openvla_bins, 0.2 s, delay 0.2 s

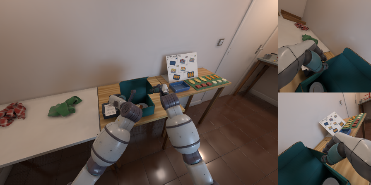R 105 -22 804, -61 0 80, 70 -47 54, 0, tips 22 47 153, 30 66 155, 6 65 154. L -131 30 737, 9 -17 98, 99 8 -8, 0, tips 22 -47 153, 30 -68 155, 6 -66 153. Base. Head -7 39. Camera 680, 0 -78 -63

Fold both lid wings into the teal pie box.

128 128 128 128 128 128 0 128 128 128 128 128 128 128 128 128 128 128 128 128 128 127 0 128 128 128 128 128 128 128 128 128 128 128 128 128 128
